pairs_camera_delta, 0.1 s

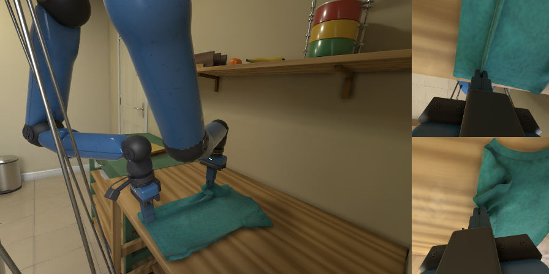R 17 185 782, -13 96 24, 83 24 -50, 3. L -173 243 580, 5 95 31, 66 21 -73, 4. Base. Camera 397, 8 -98 -21

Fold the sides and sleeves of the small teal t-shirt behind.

R: position x=-7 y=+9 z=+10 rotation rx=+1.4 ry=-2.2 rz=+1.3 grip=-3 | L: position x=+0 y=+0 z=+0 grip=+2 | base forward=+0 left=+0 turn_left=+0.0
